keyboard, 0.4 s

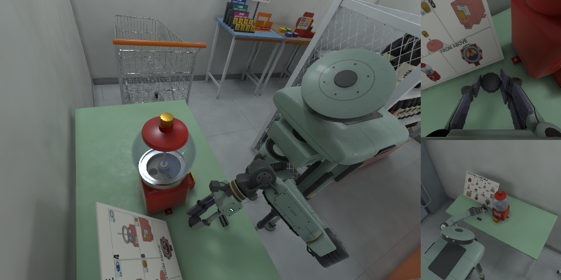R 83 590 218, -64 70 -31, -16 28 95, 38. Base. Camera 1462, 15 72 68, 98 -21 0

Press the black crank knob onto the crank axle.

> d11 r13 w25 k14 e16 l7 x8
